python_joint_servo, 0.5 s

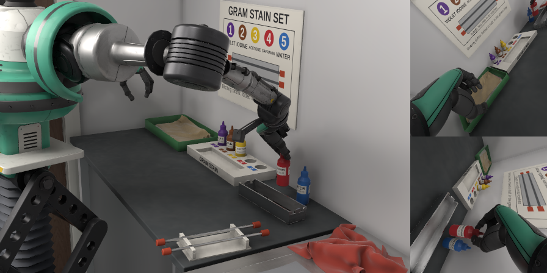R joints 21 97 -41 111 114 -20 -81, 469 -398 981, 52 -24 -82, 41 91 0, 6, tips 15 31 124, 16 60 125, 7 45 63, -10 42 56, -22 42 51. L joints 23 39 -8 105 68 -71 -27, 517 211 1016, 16 -18 -97, -67 70 -24, 34, tips 15 -23 124, 21 -72 125, 4 -72 125, -13 -72 122, -27 -74 109. Torso joints 334. Base. Camera -574 -1107 1422, 70 65 -31, 69 -73 1
right.servo_j([0.371, 1.697, -0.720, 1.930, 1.996, -0.345, -1.411])
right.gripper.move(0.006)
right.move_thumb(0.015, 0.031, 0.124)
right.move_index(0.016, 0.060, 0.125)
right.move_middle(0.007, 0.045, 0.063)
right.move_ring(-0.010, 0.042, 0.056)
right.move_little(-0.022, 0.042, 0.051)
left.servo_j([0.403, 0.678, -0.140, 1.839, 1.189, -1.238, -0.463])
left.gripper.move(0.034)
left.move_thumb(0.015, -0.023, 0.124)
left.move_index(0.021, -0.072, 0.125)
left.move_middle(0.004, -0.072, 0.125)
left.move_ring(-0.013, -0.072, 0.122)
left.move_little(-0.027, -0.074, 0.109)
torso.move(0.334)
base.move(0.000, 0.000, 0.000)

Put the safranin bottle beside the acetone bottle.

right.servo_j([0.472, 1.313, -0.631, 1.972, 1.296, -0.633, -0.875])
right.gripper.move(0.000)
right.move_thumb(0.016, 0.046, 0.120)
right.move_index(0.018, 0.047, 0.121)
right.move_ring(-0.010, 0.042, 0.057)
left.servo_j([0.399, 0.677, -0.140, 1.836, 1.189, -1.235, -0.467])
torso.move(0.335)
